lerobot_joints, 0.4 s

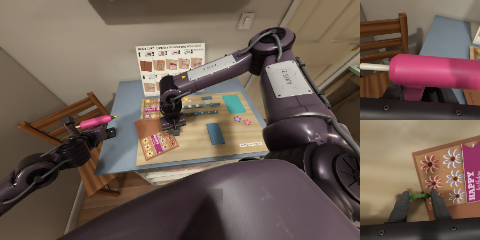R joints 101 32 -116 111 -67 1 -7, 419 -117 48, 0 0 -100, 10 99 0, 35. L joints 38 71 -61 130 -16 -56 93, 528 207 136, 84 -3 -55, -4 -100 0, 47. Torso joints 699. Base. Head -23 55. Camera 122 -27 599, 53 -22 -82, -38 -92 0
{"right_j1.pos": 100.9, "right_j2.pos": 32.0, "right_j3.pos": -116.4, "right_j4.pos": 110.8, "right_j5.pos": -67.5, "right_j6.pos": 1.2, "right_j7.pos": -7.1, "right_grip.pos": 32, "left_j1.pos": 38.0, "left_j2.pos": 70.6, "left_j3.pos": -60.8, "left_j4.pos": 130.3, "left_j5.pos": -16.4, "left_j6.pos": -56.1, "left_j7.pos": 93.2, "left_grip.pos": 43, "t1.pos": 699.2, "forward.pos": 0.0, "left.pos": 0.0, "turn_left.pos": 0.0, "pan.pos": -22.6, "tilt.pos": 55.0}

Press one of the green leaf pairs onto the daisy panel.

{"right_j1.pos": 100.1, "right_j2.pos": 27.1, "right_j3.pos": -115.6, "right_j4.pos": 110.3, "right_j5.pos": -67.0, "right_j6.pos": 1.0, "right_j7.pos": -11.7, "right_grip.pos": 29, "left_j1.pos": 38.0, "left_j2.pos": 70.6, "left_j3.pos": -60.7, "left_j4.pos": 130.4, "left_j5.pos": -16.4, "left_j6.pos": -56.1, "left_j7.pos": 93.3, "left_grip.pos": 42, "t1.pos": 699.2, "forward.pos": -0.1, "left.pos": -0.1, "turn_left.pos": 0.0, "pan.pos": -22.6, "tilt.pos": 55.0}
